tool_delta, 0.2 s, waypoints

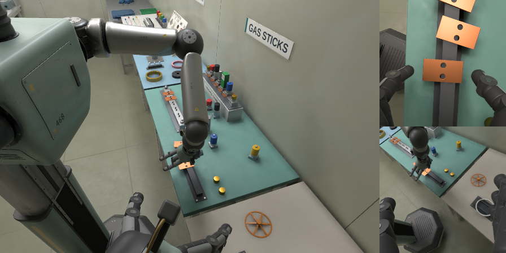R -22 337 151, 28 58 77, 90 13 -42, 126, tips 0 -75 145, 23 74 147, 0 74 147, -23 74 147. L -19 730 602, -13 91 40, 96 1 30, 78, tips 0 49 145, 23 -102 129, 0 -47 147, -23 -96 135. Base. Camera 798, 0 67 75, 100 0 0

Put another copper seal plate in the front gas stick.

R500500500 L501501502500500500501t500501500i500500500m500500500r500496496 B500500500
